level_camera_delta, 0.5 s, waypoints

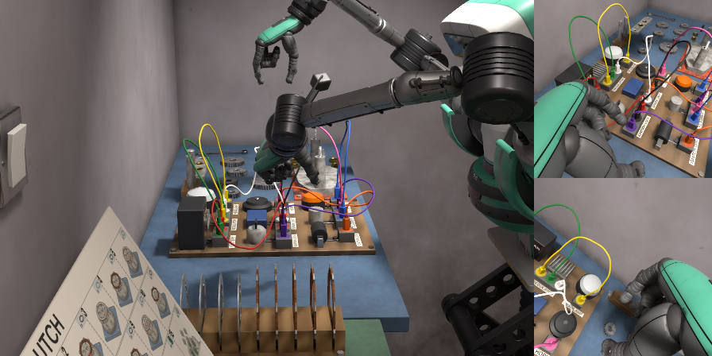R 13 285 1682, 0 100 -1, -100 0 -8, 30, tips 15 16 124, 15 78 126, 7 44 74, -10 40 66, -22 39 60. L 53 401 1328, 45 77 46, 71 0 -70, 30, tips 15 -16 124, 15 -77 125, 6 -44 74, -10 -41 66, -21 -39 59. Base. Camera 591, 0 29 96, 100 2 0

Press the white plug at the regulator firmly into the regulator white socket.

done
